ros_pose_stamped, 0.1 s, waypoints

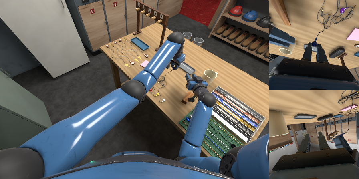R 582 -354 124, 95 -4 -32, 4 100 1, 30. L 637 -261 158, 21 -30 -93, 75 66 -4, 20. Camera 101 -1 686, 56 -1 -83, -1 -100 0
right_pose: {position: {x: 0.5818, y: -0.3545, z: 0.1243}, orientation: {x: 0.022, y: 0.811, z: -0.007, w: 0.585}}
right_gripper: {position: 0.0302}
left_pose: {position: {x: 0.6374, y: -0.2608, z: 0.1580}, orientation: {x: 0.399, y: 0.898, z: -0.096, w: 0.160}}
left_gripper: {position: 0.0200}

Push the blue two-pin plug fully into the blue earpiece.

right_pose: {position: {x: 0.5759, y: -0.3853, z: 0.1157}, orientation: {x: -0.052, y: 0.821, z: 0.037, w: 0.567}}
right_gripper: {position: 0.0332}
left_pose: {position: {x: 0.6029, y: -0.2524, z: 0.1475}, orientation: {x: 0.461, y: 0.881, z: -0.061, w: 0.086}}
left_gripper: {position: 0.0000}
